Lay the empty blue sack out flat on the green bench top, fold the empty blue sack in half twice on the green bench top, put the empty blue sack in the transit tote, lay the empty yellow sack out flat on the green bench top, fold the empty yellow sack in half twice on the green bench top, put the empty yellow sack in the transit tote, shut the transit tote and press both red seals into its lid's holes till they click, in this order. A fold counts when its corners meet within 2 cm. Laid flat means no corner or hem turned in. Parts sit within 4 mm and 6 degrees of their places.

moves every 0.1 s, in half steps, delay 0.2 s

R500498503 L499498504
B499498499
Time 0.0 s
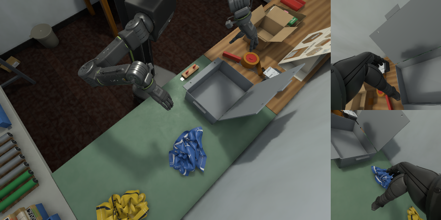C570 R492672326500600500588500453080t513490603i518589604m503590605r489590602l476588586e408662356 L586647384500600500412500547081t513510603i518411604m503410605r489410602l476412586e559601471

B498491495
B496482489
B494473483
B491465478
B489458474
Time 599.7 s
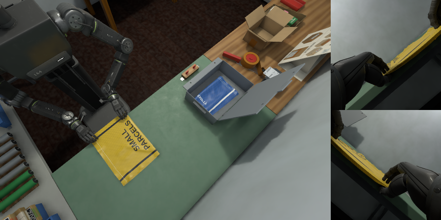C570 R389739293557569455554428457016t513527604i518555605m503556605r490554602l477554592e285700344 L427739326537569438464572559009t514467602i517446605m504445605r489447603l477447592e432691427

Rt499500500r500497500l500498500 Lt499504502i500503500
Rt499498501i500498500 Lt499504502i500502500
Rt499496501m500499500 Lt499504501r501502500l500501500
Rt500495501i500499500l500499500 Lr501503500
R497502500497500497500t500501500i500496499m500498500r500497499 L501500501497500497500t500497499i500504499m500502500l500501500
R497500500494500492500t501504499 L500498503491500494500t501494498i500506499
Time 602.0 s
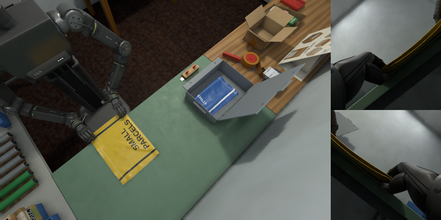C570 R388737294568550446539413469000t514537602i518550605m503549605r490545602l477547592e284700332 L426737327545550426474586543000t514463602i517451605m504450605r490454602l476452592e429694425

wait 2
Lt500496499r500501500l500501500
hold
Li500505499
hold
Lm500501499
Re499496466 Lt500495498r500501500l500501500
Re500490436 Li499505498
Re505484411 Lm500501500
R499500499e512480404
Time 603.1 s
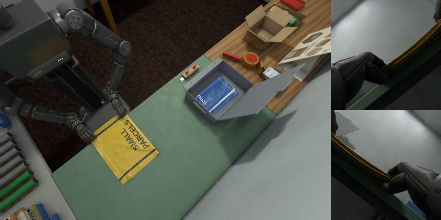C570 R388737294568550446539413469000t514537602i518549605m503548604r490545602l477546592e284700331 L426737327545550426474586543000t514463603i518451605m504451604r490455602l476454592e429694425

Re521478403
Re528476405
R499500501e535474409
Re542472413
R499492499504500507500e528470425 L501490499504500504500
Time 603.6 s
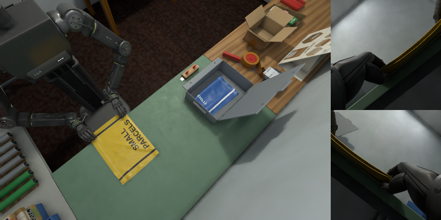C570 R388737294568550446539413469000t514537602i518549605m503548604r490545602l477546592e287697313 L426737327545550426474586543000t513463603i517451605m504452604r490456602l476454592e429694425

R501470493513500518500e499466441 L504470496517498511500
R504450493523500528500 L506450494529498519500
R506434491528500535500 L507434493537500522500
R507428493529498536500 L506428491540502525500
R508426494530498538500t500504498 L506426491541502526500
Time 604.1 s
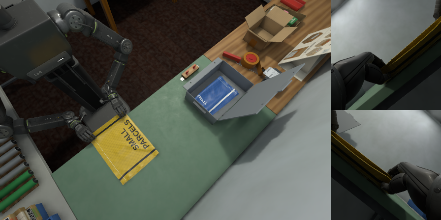C570 R389733293562560449546420462000t514537602i518549605m503548604r490545602l477546592e290691299 L427733326542560432468580551000t513463602i517451605m504452604r490456602l476454592e430692427

R510426493530498538500 L506426491540502528500e548464496
R508426494530498538500 L506426491541502526500
R507424496530498538500 L504426493541502526500
R507424496530498538500e529460447 L504426493541502526500
R507424496529498539500 L504426496541500526500
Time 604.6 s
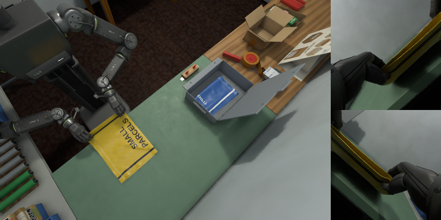C570 R390720291544583465564444447000t514537602i518549605m503547604r490544602l477546592e286683291 L428720325529583452456556570000t514463602i517451605m504452604r490456602l476454592e439685429

R506426497530498540500 L503426494541500526500
R507430501529496536500e561440431 L496428490539504526500e564444425
R504440504526496533500e568404415 L494438492534506522500e597388408
R503448500520498528500e572374408 L497448497530504518500e609344408
R500454497519500527500e566360417 L507454504530498515500e595330416
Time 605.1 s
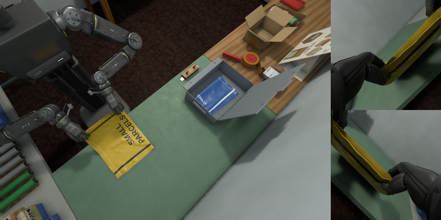C570 R391708291523596482574471440000t514537602i518549605m503547604r490544602l477546592e294676281 L428708324515596475450530581000t513463602i517451605m504452604r490456602l476454592e448679420

R498444493522502529500e561358434 L511444505533496518500e568342429
R499426496526502533500e556358448 L509426506537496522500e547352440
R496400499528502538500e552350461 L503400503540498525500e533350446
R497378503529502539500e546344472 L497378503541498526500e522344454
R493366507529500539500 L494364506541498526500
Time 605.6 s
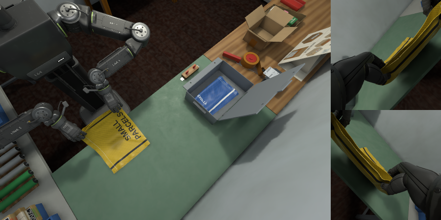C570 R391696291502600499578498438000t514537602i518549605m503547604r490544602l477546592e306651266 L428696324501600498448502586000t513463602i517451605m504452604r490456602l476454592e465650404

R492360511530500538500e531340499 L490358510541498526500e495340470
R486360517528500535500e520342511 L485358516537500525500e484344482
R482360522525502529500e510344524 L479360522533500521500e476348493
R475362529519502524500e498356534 L472362529526500517500e468358505
R471368536514502520500e489368540 L468368533520498514500e461368515
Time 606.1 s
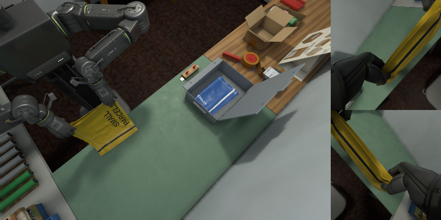C570 R388670293477596518575529441000t514537602i518549605m503547604r490544602l477546592e313621263 L426670327485596525451471582000t514463603i517451605m504452604r490456602l476454592e467620397

R475400529510502513500e489404534 L474402527513498510500e466402518
R485440519e493446521 L485442516
Re499478510 L494476506
hold
R501498499501500501500
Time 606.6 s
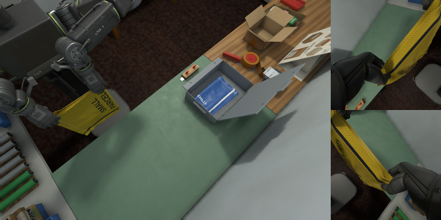C570 R383650299468591526571541443000t514537602i518549605m503547604r490545602l477546592e312597269 L421650332478591535453459578000t514463603i517451605m504452604r490456602l476454592e461597399

hold
hold
hold
hold
hold
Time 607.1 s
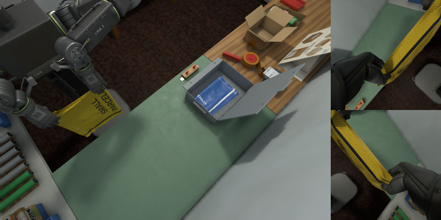C570 R384649299467591527571542444000t514537602i518549605m503547604r490545602l477546592e312596269 L421649332478591536453458577000t513463603i517451605m504452604r490456602l476454592e460596399

hold
R499500501
hold
hold
hold
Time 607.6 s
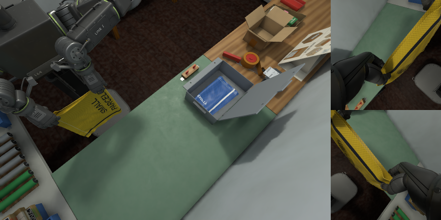C570 R384649299467591527571542444000t514537602i518549605m503547604r490545602l477546592e312596269 L421649332478591536453458577000t513463603i517451605m504452604r490456602l476454592e460596399

hold
hold
hold
hold
hold
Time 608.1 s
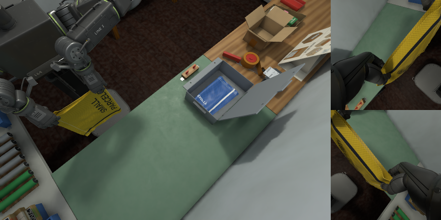C570 R384649299467591527571542444000t514537602i518549605m503547604r490545602l477546592e312597269 L421649332478591536453458577000t513463603i517451605m504452604r490456602l476454592e460596399

hold
hold
hold
hold
hold
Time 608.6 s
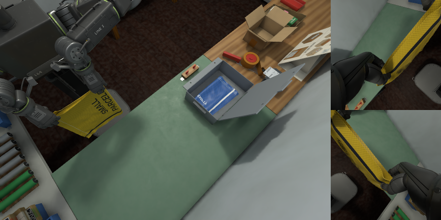C570 R384649299467591527571542444000t514537602i518549605m503547604r490545602l477546592e312597269 L421649332478591536453458577000t513463603i517451605m504452604r490456602l476454592e460596399

hold
hold
hold
hold
hold
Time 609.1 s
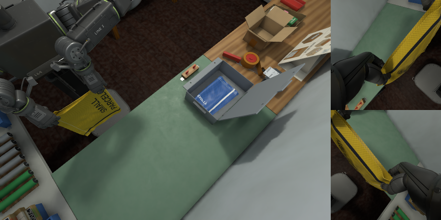C570 R384649299467591527571542444000t514537602i518549605m503547604r490545602l477546592e312597269 L421649332478591536453458577000t513463603i517451605m504452604r490456602l476454592e460596399

hold
hold
hold
hold
hold
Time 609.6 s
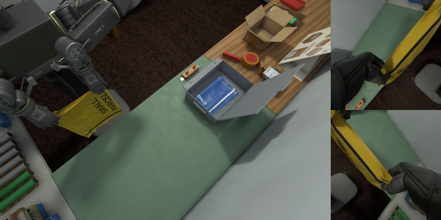C570 R384649299467591527571542444000t514537602i518549605m503547604r490545602l477546592e312597269 L421649332478591536453458577000t513463603i517451605m504452604r490456602l476454592e460596399

hold
hold
hold
hold
hold
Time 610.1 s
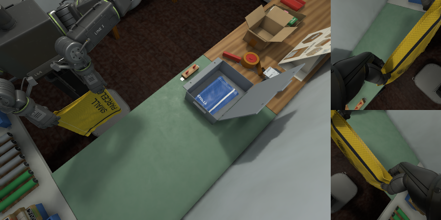C570 R384649299467591527571542444000t514537602i518549605m503547604r490545602l477546592e312597269 L421649332478591536453458577000t513463603i517451605m504452604r490456602l476454592e460596399

hold
hold
hold
hold
hold
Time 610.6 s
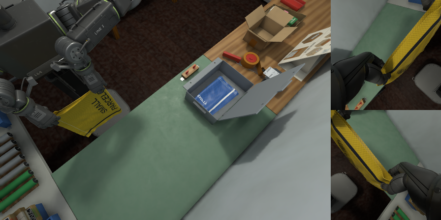C570 R384649299467591527571542444000t514537602i518549605m503547604r490545602l477546592e312597269 L421649332478591536453458577000t513463603i517451605m504452604r490456602l476454592e460596399

hold
R500542500e506502500 L499542501e500504494
R501586499e514522491 L501584501
R501622499 L503622500
R504634496 L506634497
R514634488497500497500 L512634487499500499500
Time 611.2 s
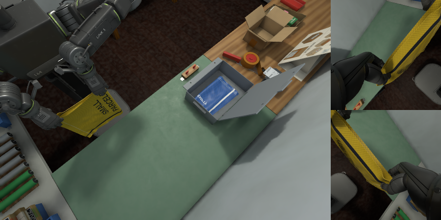C570 R384657299467591527571543444000t514537602i518549605m503547604r490545602l477546592e313597269 L422657332478591536453458577000t513463603i517451605m504452604r490456602l476454592e460597399

R524628476496500493500 L522626477496500496500
R543604455490500487500e532552487 L543604455487500490500
R561580434486500480500e528540491 L561580434479500488500
R575556417481500476500 L576558418474500483500
R583544408480500472500 L585544409471500484500e501532473
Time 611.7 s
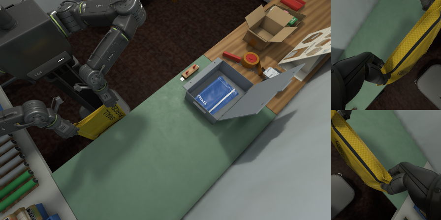C570 R389681294469592524572539443000t514537602i518549605m503547604r490545602l477546592e319609265 L426681327480592534452461578000t513463602i517451605m504452604r490456602l476454592e463608392

R586538402480500472500 L587538406470500482500e499534472
R586536402478500471500 L589534405469500481500e497534466
R586536402477500472500 L589534405470500479500e497540466
R586534402477500472500 L589534405470500479500e494542461
R586534402477500472500 L589536405469500481500e491544458
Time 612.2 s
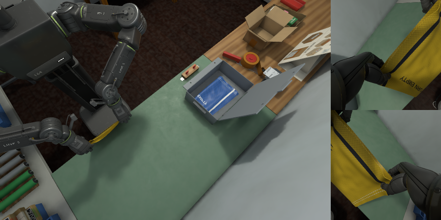C570 R406691275485598512577519439000t514537602i518549605m503547604r490545602l477546592e325615264 L443690308490598516449481584000t513463602i517451605m504452604r490456602l476454592e463615387

R587534401478500471500t500505499 L589536405469500481500
R586536402477502469500e547556509 L589536405467500479500
R586538405477500469500e551560513 L587536406467500479500e490542468
R576538415480500475500e553558517 L579536415473500482500e478560451
R568538424484500479500e554556522 L569538425480500486500e474558450
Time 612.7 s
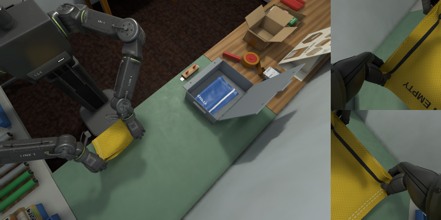C570 R423698255503600498578497438000t514538603i518549605m503547604r490544602l477546592e333624265 L461698288502600497448503585000t513463602i517451605m504452604r490456602l476454592e462623379

R560538432487502485500 L561538434484500488500
R553536440488502486500 L554536441486500492500
R537526458 L537526458489500492500
hold
L507502493
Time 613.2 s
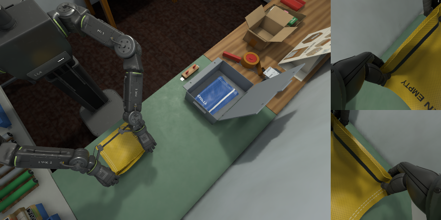C570 R436706239514598489577482439000t514538603i518550605m503548604r490544602l477546592e343634269 L474706273509598485449518584000t513463602i517451605m504452604r490456602l476454592e457634369

hold
hold
R499498501499500499500
hold
hold
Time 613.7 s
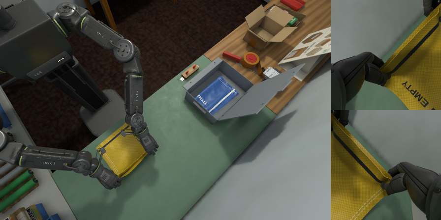C570 R438707237516598487576479439000t514538603i518550605m503548604r490544602l477546592e346637270 L476707271511598482450521584000t513463602i517451605m504452604r490456602l476454592e455637367

hold
hold
hold
hold
R497498503 L497498503
hold
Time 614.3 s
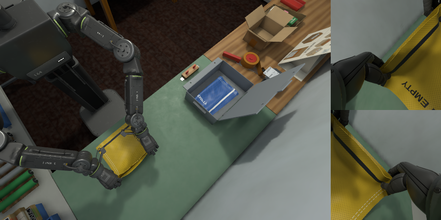C570 R438707237516598487576479439000t514538603i518550605m503548604r490544602l477546592e346637270 L476707271511598482449521584000t513463602i517451605m504452604r490456602l476454592e455637367

hold
hold
hold
hold
hold
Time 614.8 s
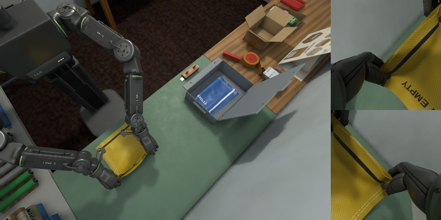C570 R438707237516598487576479439000t514538603i518550605m503548604r490544602l477546592e345637270 L476707271511598482449521584000t513463602i517451605m504452604r490456602l476454592e455637367

hold
hold
hold
R474478527 L475478529
R449460553 L450460555
R424454579499500499500e417466465 L425454581497500500500e544466576
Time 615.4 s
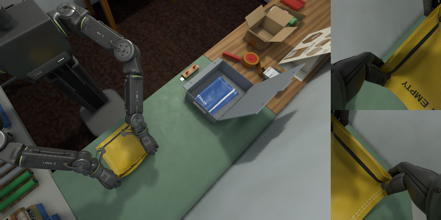C570 R438707237516598487576479439000t514538603i518550605m503548604r490544602l477546592e345637270 L476707271511598482449521584000t513463602i517451605m504452604r490456602l476454592e455637367

R411464592499500496500e413478469 L413466594496500499500e540478577
R410488596496498493500e418500476 L410488599493500496500e532500576
R411510595494498492500e425522483 L411512598490500496500e524524570
R417534592491500489500e435542490 L414534595487500493500e515546562
R421552588491500486500e443558498 L418552591486500492500e511558558
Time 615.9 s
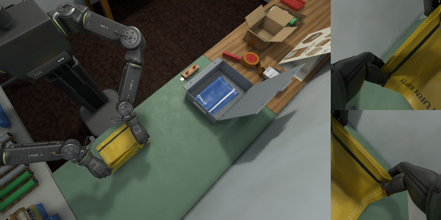C570 R426701251518597485576476439000t514538603i518550605m503548604r490544602l477546592e331633265 L463701284513597480450523583000t513463602i517451605m504452604r490456602l476454592e462633380

R425570583490500485500e455572504 L424568585484500490500e501572545
R432580576488500483500e462580511 L431580578483500492500e494580538
R442582563488500483500e473580516 L442582563483500492500e488580527
R454578550488500483500e482576519 L453580552483500492500e483574520
R464576540490500485500e488570521 L463576542484500490500e480570512
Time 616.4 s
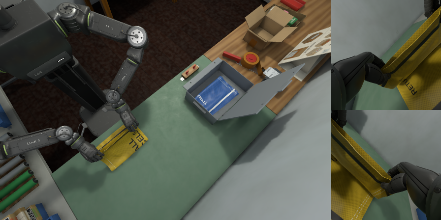C570 R411711267527594478573466441000t514538603i518550605m503548604r490544602l477546592e319644264 L448711301518594471451534580000t513463602i517451605m504452604r490456602l476454592e464644391

R471572533490500485500e493564521 L470572534484500490500e479564507
R479552524e497546517 L479550524
L488528513493500496500
L494510506
hold
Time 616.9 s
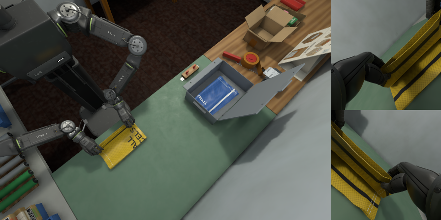C570 R404725275536589471569454444000t514538603i518550605m503548604r490544602l477546592e317657268 L441725309524589461453545576000t513463602i517451605m504452604r490456602l476454592e461657394

hold
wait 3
R500500500 L501500501
R501500499
hold
hold
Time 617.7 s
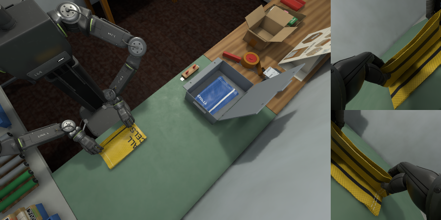C570 R404727276537588471569453445000t514538603i518550605m503548604r490544602l477546592e317658268 L441727310524588460454547575000t513463602i517451605m504452604r490456602l476454592e460658394

hold
hold
R517464480503500506500 L517464480506500503500
R537432458507500513500 L536432457513500507500
R557406438512500517500e522416474 L557406435517500511500e522416474
R567402428513498518500e534406477 L567402425519502512500e519406466
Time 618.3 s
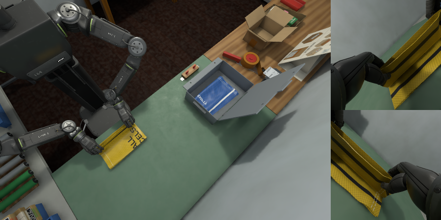C570 R405726275536589471569454444000t514538603i518550605m503548604r490544602l477546592e317658268 L441726309524589461454546576000t513463602i517451605m504452604r490456602l476454592e461658394

R574408421513498518500e544408484 L572408419519502512500e512406456
R576414418514500517500e555414492 L575414417519500512500
R571426424513500515500e552426498 L568426421517500511500
R557442438510500513500e545442502 L555442437513500510500
R515484484504500504500e516482501 L514484483506500503500
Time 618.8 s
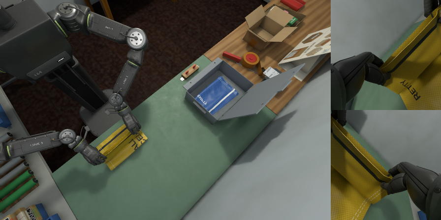C570 R417709261525595479574467441000t514538603i518550605m503548604r490544602l477546592e323641264 L454709295517595472451533581000t513463602i517451605m504452604r490456602l476454592e464641388

R472526529497500497500e486524500 L474526530496500496500
R439564566490500487500e460562501 L442564566487500490500
R426580579487500482500e455586506 L429580579481500488500
R432584576486500480500e458590512 L432584576479500488500
R440582568487500479500e466588518 L438582568479500488500
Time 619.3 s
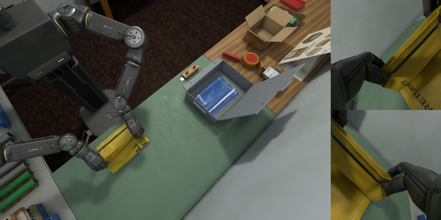C570 R419707258522596482575471441000t514538603i518550605m503548604r490544602l477546592e325639264 L457708292516596475451529582000t513463602i517451605m504452604r490456602l476454592e464638385

R449578559487500482500e476580522 L447578558480500489500
R456570549488500483500e482570522 L454570550481500490500
R468550536491500489500 L470550534
hold
R492510509499500496500 L492510509
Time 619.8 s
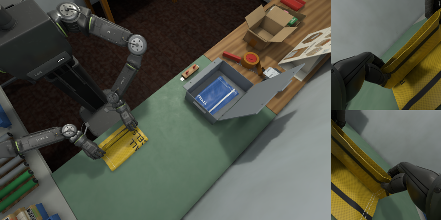C570 R409722270533591473571458444000t514538603i518550605m503548604r490544602l477546592e319655267 L446722304523591464453542577000t513463602i517451605m504452604r490456602l476454592e462654392

hold
hold
L499498501
hold
R494504506497500497500 L497504506496500499500
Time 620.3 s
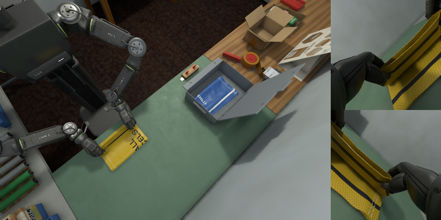C570 R406727273537588471569453445000t514538603i518550605m503548604r490544602l477546592e318658268 L443727307524589460454547576000t513463602i517451605m504452604r490456602l476454592e460658393

R488514513493500493500 L489514514491500494500
R482522519491500489500 L483522520487500490500
R481526523490500487500 L479528524486500492500
R479526524490500487500 L479526524486500492500
R482524522491500489500 L481524523489500495500
R486518517 L483518517491500494500
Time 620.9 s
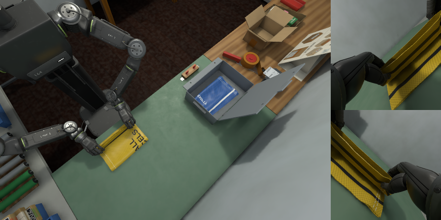C570 R405729275541585468567448447000t514538603i518550605m503548604r490544602l477546592e317662270 L442729309527585456456552573000t513463602i517451605m504452604r490456602l476454592e459662395

R490512510 L489512512
hold
hold
hold
R499498501
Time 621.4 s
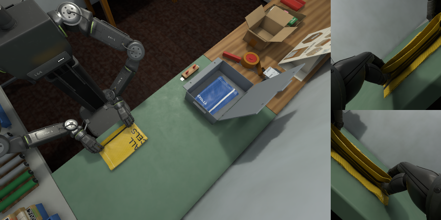C570 R402733278545582464564443449000t514538603i518550605m503548604r490544602l477546592e316667272 L439733312530582451457557570000t513463602i517451605m504452604r490456602l476454592e457667396

hold
Le497504506
Rt499499499i499498499m500502500r500503500l499503501 Lt500501500i500502499m500498500r499497500l500497500
R499496501t499490501i500504500m500507501r500507500l500507500 L500496503t500509502i500496500m500494501r500493500l500492500e496508513
Rt499484502i500508500m500509501r500511500l500509500 Lt499515502i500492500m500491501r500489500l500490500e497510514
R499494501t499485502i500508501m500508501r500508500l500508500 L499494501t499515502i500491501r500492499l500489500
Rr500507500l500507500 Lt500509500r500492500
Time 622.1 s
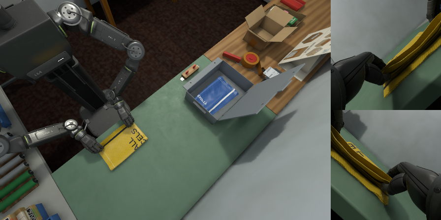C570 R402733278545582464564443449005t513533603i518551605m503551604r490549602l477550592e316666272 L439733312530582451457557570005t513467603i517450605m504449605r490452602l476450592e456667397

R499494501r500504500l500505500 L499494501t500504500i500498500
R496494504 L496494504
R492494509l500502500 L492494509
R483496520e480514509 L482496519
R475498529e468524513 L475498529e491516527
